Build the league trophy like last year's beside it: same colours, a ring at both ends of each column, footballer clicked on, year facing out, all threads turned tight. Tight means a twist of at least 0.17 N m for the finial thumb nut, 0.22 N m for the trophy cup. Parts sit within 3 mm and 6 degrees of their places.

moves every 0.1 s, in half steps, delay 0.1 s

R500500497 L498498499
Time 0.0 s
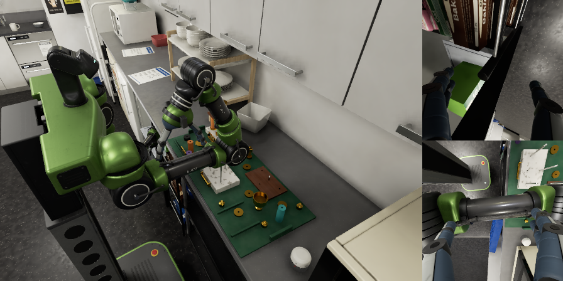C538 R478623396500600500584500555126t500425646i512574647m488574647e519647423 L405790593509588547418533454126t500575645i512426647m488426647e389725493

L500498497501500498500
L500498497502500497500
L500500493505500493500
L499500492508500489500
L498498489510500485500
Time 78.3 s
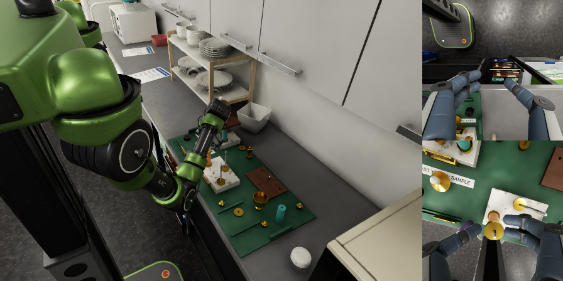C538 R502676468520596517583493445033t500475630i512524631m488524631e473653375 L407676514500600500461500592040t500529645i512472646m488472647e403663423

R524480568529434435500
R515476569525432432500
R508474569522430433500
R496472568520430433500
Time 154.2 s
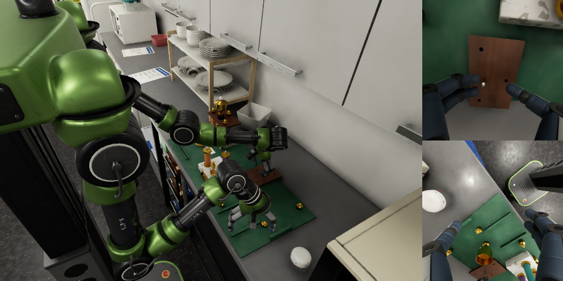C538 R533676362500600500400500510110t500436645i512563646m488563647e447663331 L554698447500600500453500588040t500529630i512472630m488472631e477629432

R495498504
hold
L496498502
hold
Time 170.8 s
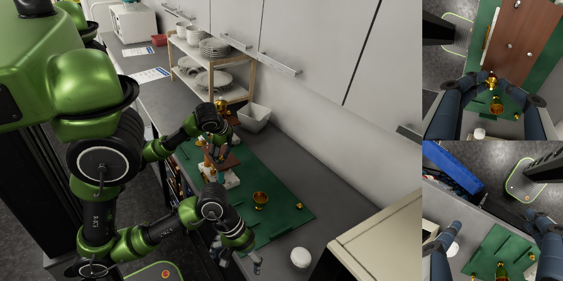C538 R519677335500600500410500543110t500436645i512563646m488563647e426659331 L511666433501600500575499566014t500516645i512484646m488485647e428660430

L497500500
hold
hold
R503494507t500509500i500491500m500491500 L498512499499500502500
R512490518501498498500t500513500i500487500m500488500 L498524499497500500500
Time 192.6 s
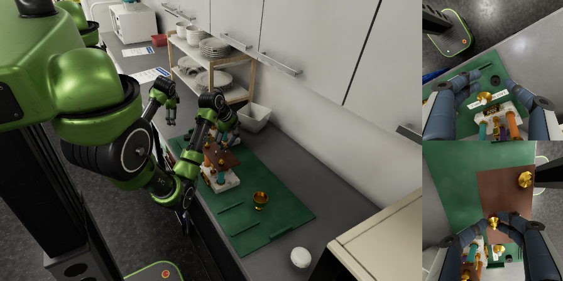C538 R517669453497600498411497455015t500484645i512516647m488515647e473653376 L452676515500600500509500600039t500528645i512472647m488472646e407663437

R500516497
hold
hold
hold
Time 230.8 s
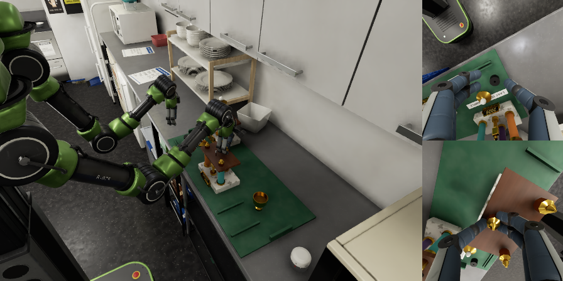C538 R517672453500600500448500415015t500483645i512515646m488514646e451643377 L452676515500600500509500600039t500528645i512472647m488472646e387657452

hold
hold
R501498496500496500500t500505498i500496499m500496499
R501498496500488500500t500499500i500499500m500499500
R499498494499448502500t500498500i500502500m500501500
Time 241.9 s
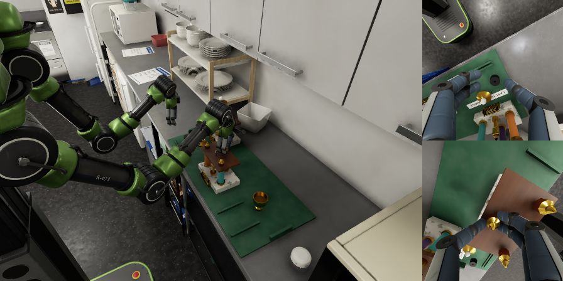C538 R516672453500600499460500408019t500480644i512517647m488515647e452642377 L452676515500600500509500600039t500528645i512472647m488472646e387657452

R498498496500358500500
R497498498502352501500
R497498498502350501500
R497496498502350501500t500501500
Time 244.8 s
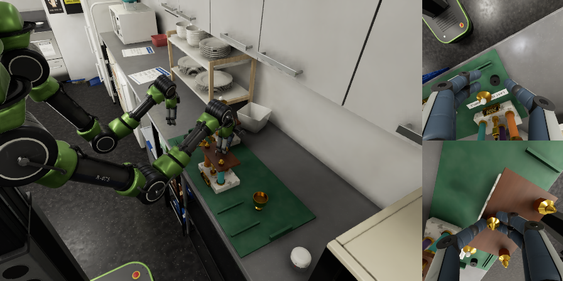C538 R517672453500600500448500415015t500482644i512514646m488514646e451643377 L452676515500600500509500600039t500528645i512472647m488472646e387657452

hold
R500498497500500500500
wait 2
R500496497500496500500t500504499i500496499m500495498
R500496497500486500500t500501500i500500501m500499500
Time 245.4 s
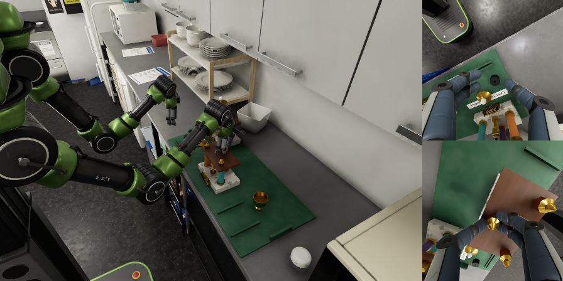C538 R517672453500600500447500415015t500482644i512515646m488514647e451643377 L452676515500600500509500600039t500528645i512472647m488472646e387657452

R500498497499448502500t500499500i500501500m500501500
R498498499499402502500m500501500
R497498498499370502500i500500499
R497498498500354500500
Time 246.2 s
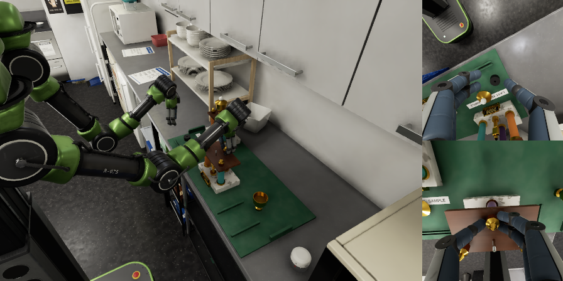C538 R516673453501600499567498426019t500480644i512516646m488516647e464630382 L453676515500600500509500600039t500528645i512472647m488472646e387657452

R494494498502398504500
hold
hold
R497496498500494500500t500501500
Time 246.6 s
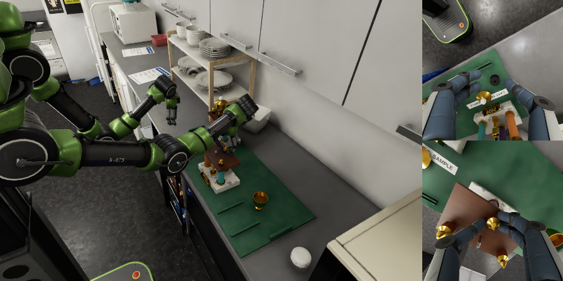C538 R516672453500600500593500462019t500481644i512517646m488516647e469622387 L453676515500600500509500600039t500528645i512472647m488472646e387657452

Rt500503500
hold
Ri500498499m500498499
R500498497500502500500t500499500m500496498
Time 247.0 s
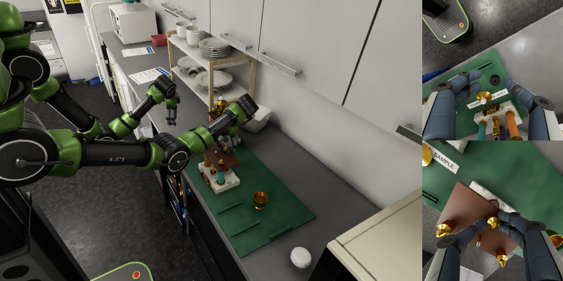C538 R516672453500600500593500463018t500482644i512518646m488517647e469621387 L452676515500600500509500600039t500528645i512472647m488472646e387657452

R500500497501504498500t500503499i500494498m500493497
Rt500508497i500491497m500490496
R497498498501504498500t500506498i500494498m500494498
R498498499500528500500i500496499
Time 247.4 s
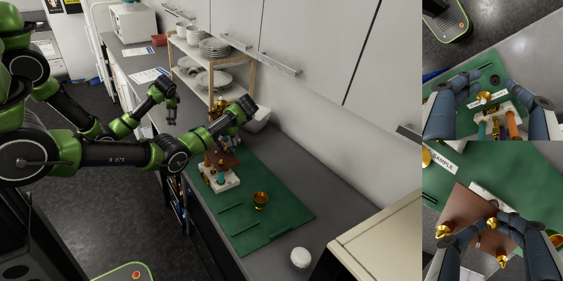C538 R516672453500600500592500462016t500482644i512515646m488515646e468622387 L452676515500600500509500600039t500528645i512472647m488472646e387657452

R498498499500572500500
R498498499500614500500
R498498499501640498500m500494498
R500498497503648500500t500507498i500495498m500493498
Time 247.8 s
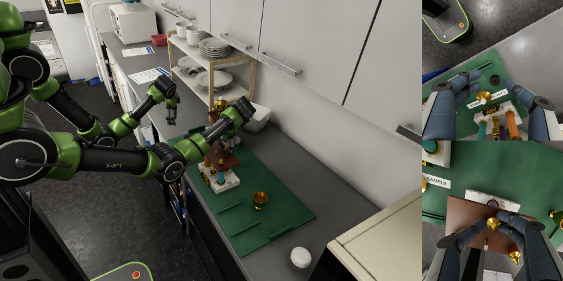C538 R516672453501600499560499420016t500482644i512515646m488515646e463631382 L452676515500600500509500600039t500528645i512472647m488472646e387657452

R500498497503650500500t500505499i500496499m500495499
R500498497503650500500t500506498i500495498m500494498
R500498497503650500500t500508497i500495498m500494498
R501498498503624500500t500510496i500494498m500493497
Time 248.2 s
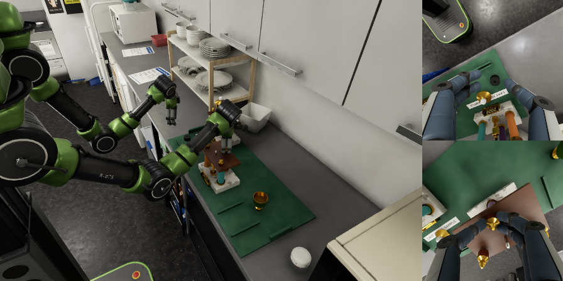C538 R516672453500600499479499402015t500482644i512515646m488514646e454641377 L452676515500600500509500600039t500528645i512472647m488472646e387657452

R501496498503578500500
Rm500492497
Rt500509497i500493498
hold
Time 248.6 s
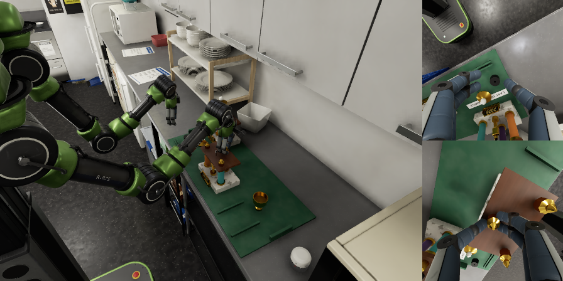C538 R517672453500600500447500415015t500483644i512515646m488515646e451643377 L452676515500600500509500600039t500528645i512472647m488472646e387657452

hold
R500498497501498498500t500507498i500495498m500494498
R498498496500488500500t500502499i500498499m500498499
R498498496500448500500t500499500i500501500m500501500
R498498496499402502500
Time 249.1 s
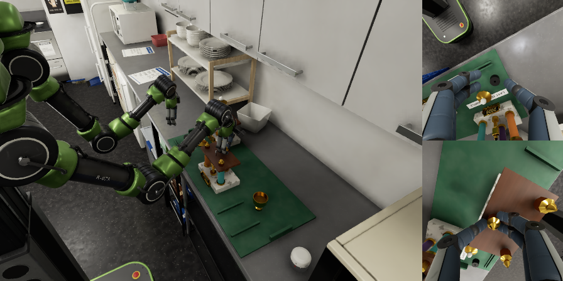C538 R517672453500600500454500411017t500482644i512516646m488515646e452642377 L452676515500600500509500600039t500528645i512472647m488472646e387657452

R498498496500368500500
R497498498500354500500
R497498498502350501500
R496498499502350501500
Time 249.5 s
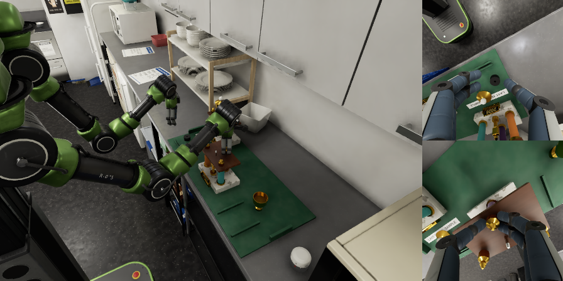C538 R516673453501600498530498405019t500481644i512516646m488516646e459636379 L453676515500600500509500600039t500528645i512472647m488472646e387657452

R497496498502350501500
R497496498502358501500t500502499
R495494497502398504500
R495496497500444503500
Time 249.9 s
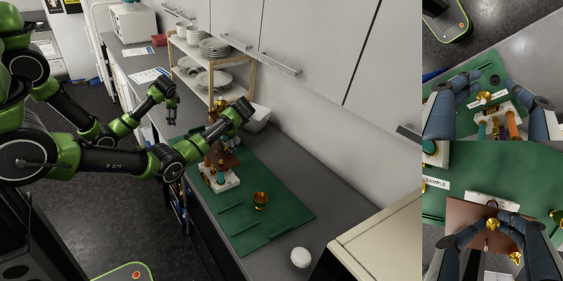C538 R516673453502600500586498449018t500481644i512517646m488516646e468624386 L452676515500600500509500600039t500528645i512472647m488472646e387657452

hold
Rt500502500
hold
hold
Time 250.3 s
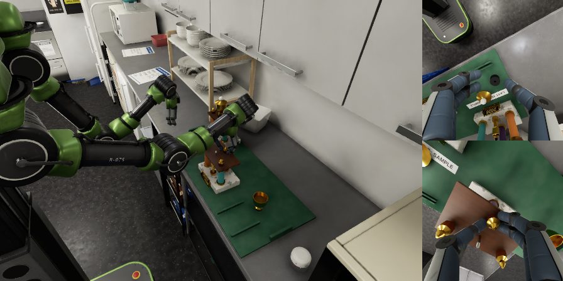C538 R516672453500600500593500463018t500482644i512517646m488516647e468622387 L452676515500600500509500600039t500528645i512472647m488472646e387657452

R498498499500502500500t500500501i500497499m500497499
R500498497500504500500t500504499i500494498m500493498
Rt500508497i500491497m500491497
R498498496500510500500
R498498499500550500500t500509497m500491497
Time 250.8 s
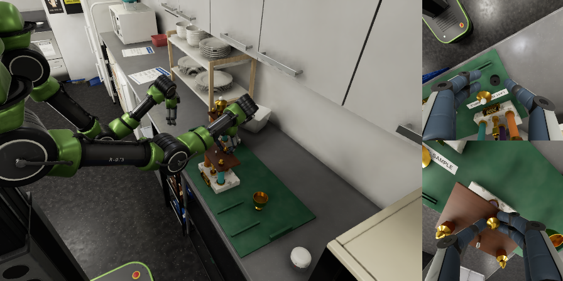C538 R516672453500600500592500461015t500483644i512515646m488515646e468622387 L453676515500600500509500600039t500528645i512472647m488472646e387657452

R498498499501596498500i500493498
R498496499501630498500
R500496497503644500500
R500498497503648500500
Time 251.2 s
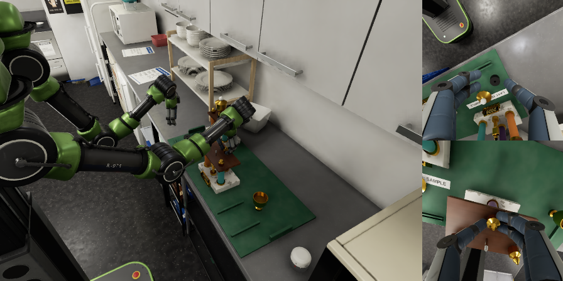C538 R516672453501600499560498420015t500483644i512515646m488514646e462633381 L452676515500600500509500600039t500528645i512472647m488472646e387657452

R500498497503650500500
R500498497503650500500
R500496497503642500500
R500496497504602498500
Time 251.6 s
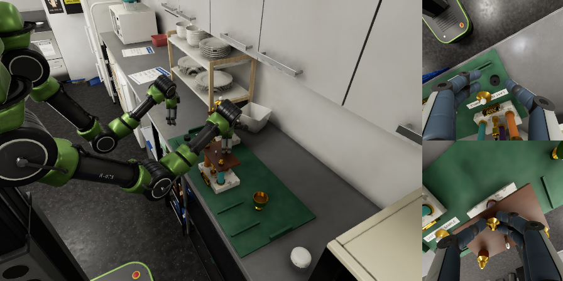C538 R517672453500600499469499405015t500482644i512514646m488514646e453642377 L452676515500600500509500600039t500528645i512472647m488472646e387657452

hold
hold
hold
hold
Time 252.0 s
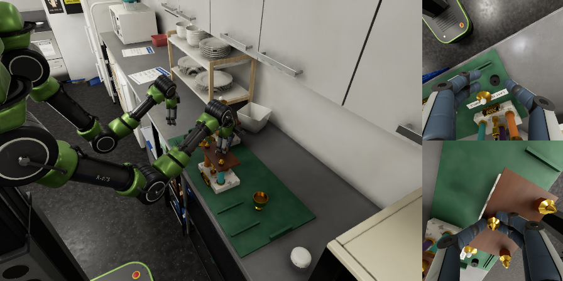C538 R517672453501600500447500415015t500483644i512515646m488514646e451643377 L452676515500600500509500600039t500528645i512472647m488472646e387657452

R500496497500500500500
Rt500505498i500497499m500496498
R500496497500498500500t500499500i500499500m500499500
R500498497500470500500t500498500i500501500m500501500
R497498498499424502500t500499500m500501500
R497498498499384502500
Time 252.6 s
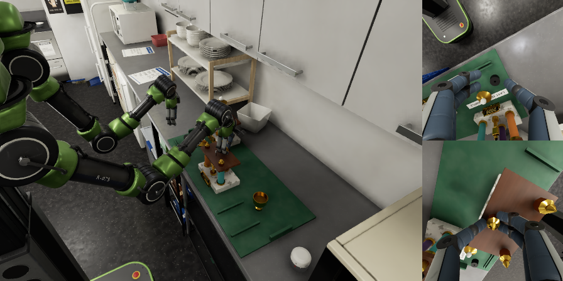C538 R517672453500600499461500408019t500480644i512516646m488516647e452642377 L452676515500600500509500600039t500528645i512472647m488472646e387657452

R497498498500360500500
R497500498502352501500
R497498498502350501500
R497496498502350501500
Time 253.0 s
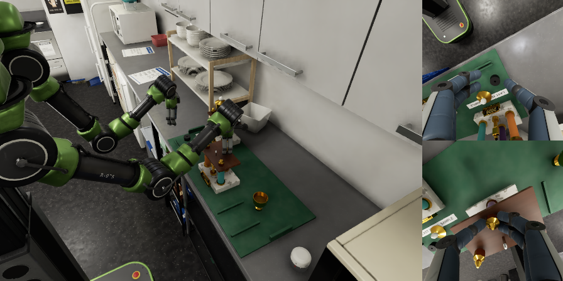C538 R516673453501600498540498409019t500480644i512516646m488516647e461635380 L453676515500600500509500600039t500528645i512472647m488472646e387657452

R497496498502350501500
R497496498503376502500
R495496497502422504500
R495496497
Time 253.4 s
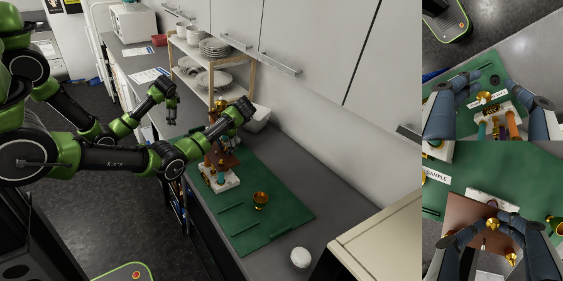C538 R516672453501600500589499455019t500480644i512516646m488516647e468623386 L452676515500600500509500600039t500528645i512472647m488472646e387657452

hold
hold
hold
R498498499500502500500t500502501i500501500
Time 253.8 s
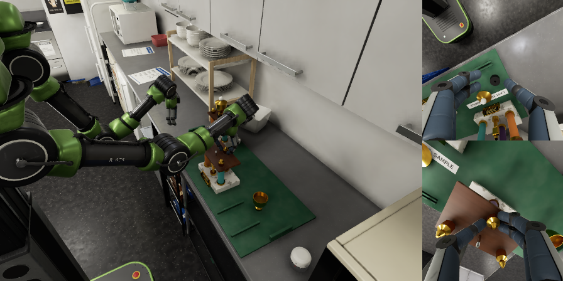C538 R516672453500600500593500463019t500481644i512517646m488517647e469622387 L453676515500600500509500600039t500528645i512472647m488472646e387657452

R498498499498504499500
Rt500503501
R497498498501510498500t500500499i500499500m500498500
R500500497501550498500t500503499i500496499m500495499
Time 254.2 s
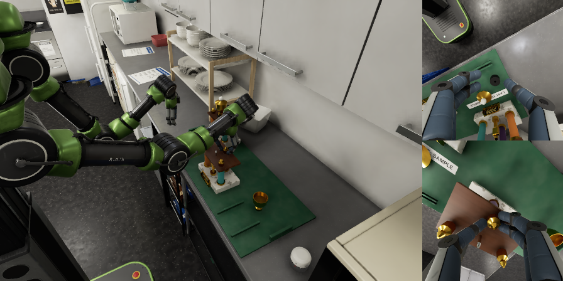C538 R516672453500600500591500459018t500482645i512518647m488517647e468622387 L452676515500600500509500600039t500528645i512472647m488472646e387657452

R500500497501594498500t500503498m500495498
R500498497500630500500t500504499i500496499m500495498
R500498497502644501500t500505498m500495498
R500498497503648500500t500504499m500496499
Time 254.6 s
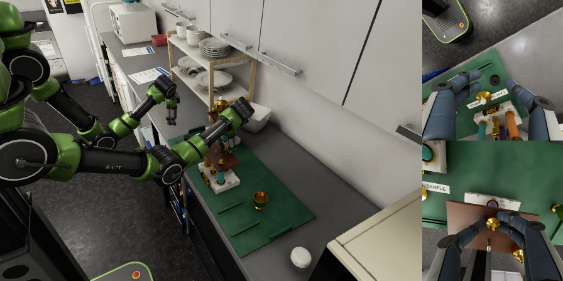C538 R516672453501600499552499414016t500482645i512516646m488516646e462633381 L452676515500600500509500600039t500528645i512472647m488472646e387657452

R500498497503650500500t500506498m500495498
R500498497503650500500t500507498i500497499
R500496497503642500500t500508497i500496499m500494498
R500496497504602498500t500509497m500493498
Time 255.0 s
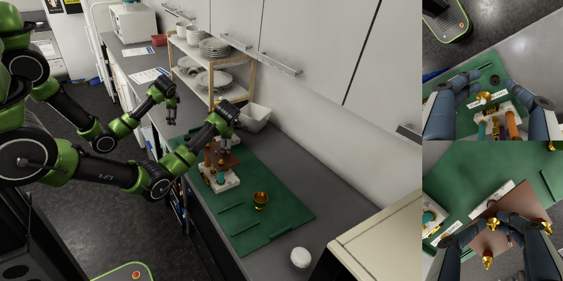C538 R517672453499600499469499405016t500482645i512515646m488515646e453641377 L452676515500600500509500600039t500528645i512472647m488472646e387657452

Rt500510496i500494498m500492497
R498496499501520498500t500508497i500496499m500493498
Rt500506498i500497499m500494498
hold
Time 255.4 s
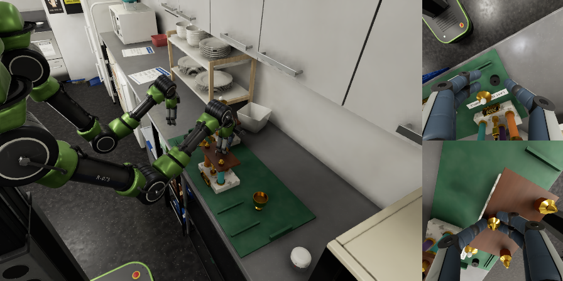C538 R517672453500600500447500415015t500483644i512515646m488516646e451643377 L452676515500600500509500600039t500528645i512472647m488472646e387657452

hold
R498496496500498500500t500503499i500498499m500497499
R498498496500488500500t500501500i500499500m500499500
R498498496500448500500t500499500i500501500m500502500
R497498498500404500500t500499500i500502500
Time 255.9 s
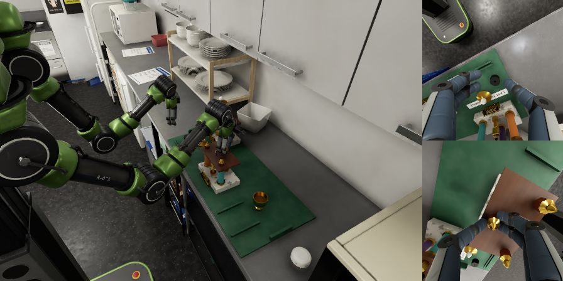C538 R517672453500600500455500411017t500482645i512516646m488516647e452642377 L452676515500600500509500600039t500528645i512472647m488472646e387657452

R497498498500370500500i500501500
R497498498500356500500
R498498496502350501500
R497498498502350501500t500501499
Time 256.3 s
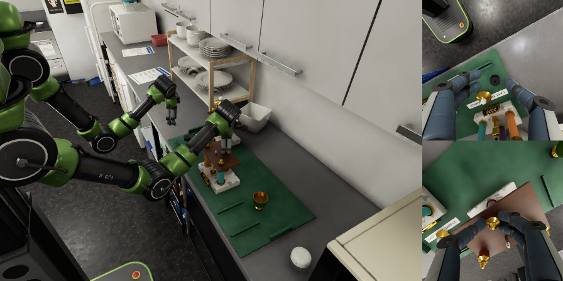C538 R516672453501600499519498402020t500480645i512517646m488517646e459636379 L452676515500600500509500600039t500528645i512472647m488472646e387657452

R497496498502350501500
R497496498502358501500
R495496497500398503500
R495496497500444503500
